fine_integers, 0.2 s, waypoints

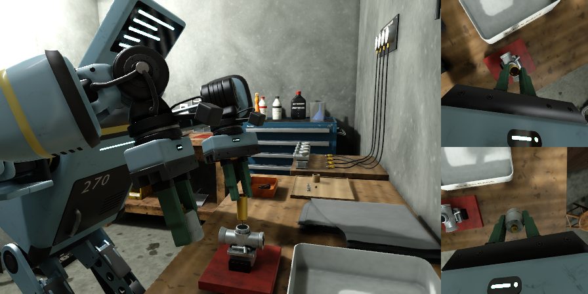R 566 -323 199, 32 -5 -94, 17 -98 12, 34. L 558 -93 173, 29 -22 -93, -58 -82 1, 21. Base. Camera 760 -640 376, -40 90 -18, 91 40 -3
56631,-32278,19924,30018,2898,4902,3402,55764,-9317,17261,28370,-8950,5218,2085,0,0,0

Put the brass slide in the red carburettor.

56602,-32191,19923,30016,2899,4903,2486,55714,-9330,15808,28421,-8827,5229,1481,-11,-47,-5
